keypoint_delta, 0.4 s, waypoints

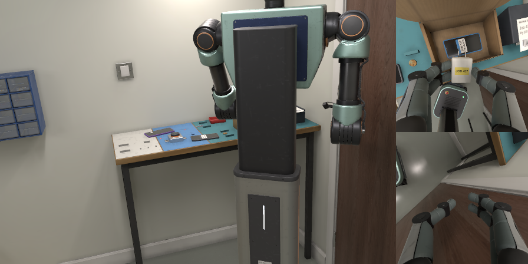R 580 547 1570, 5 86 51, 32 -50 81, 22, tips 0 -20 146, 12 19 147, -12 19 147. L 239 496 1833, 17 93 32, 98 -17 -5, 34, tips 0 25 145, 12 -26 147, -12 -26 146. Base. Camera 639, -2 32 95, 100 8 0

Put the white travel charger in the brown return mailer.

R499500501499502497502498504t500499500i500500500m500500500 L522511544479508487508501485t500490498i500509498m500507498 B500500500
